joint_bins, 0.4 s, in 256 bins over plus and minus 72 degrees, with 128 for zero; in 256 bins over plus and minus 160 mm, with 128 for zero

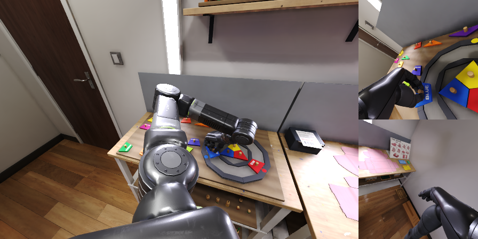R joints 20 128 26 92 125 -90 17, 313 -386 552, 0 0 -100, 100 0 0, 96, tips 15 -12 123, 21 106 124, 4 106 125, -13 107 122, -28 104 102. L joints 79 87 -94 123 63 -112 146, 256 492 75, -12 0 -99, 37 -93 -5, 5, tips 15 -36 125, 24 -57 126, 7 -56 126, -10 -41 63, -22 -39 57. Torso joints 277. Base. Head 79 36. Camera 33 86 583, 12 80 -59, 98 -19 -5

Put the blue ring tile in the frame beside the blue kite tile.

128 128 128 128 128 128 128 255 128 128 128 128 128 128 128 128 128 128 128 128 128 128 128 127 126 127 127 128 128 131 0 128 128 128 128 128 128 128 128 128 128 128 128 128 128 128 128 128 128 128 128 128
